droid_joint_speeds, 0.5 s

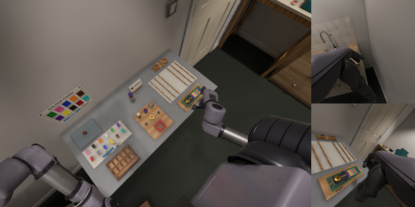R joints -45 24 122 -32 -65 94, 236 -452 144, 15 -12 -98, 47 -87 18, 30, tips 16 15 108, 24 77 110, 5 43 74, -11 40 66, -27 38 59. L joints 20 -1 105 -47 -100 85, 509 394 335, 40 14 -91, 12 -99 -10, 96, tips 15 12 123, 26 -105 124, 5 -106 125, -16 -106 122, -40 -102 103. Torso joints 730. Base. Camera 200 -40 887, 26 -26 -93, -71 -71 0

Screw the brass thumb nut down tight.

done
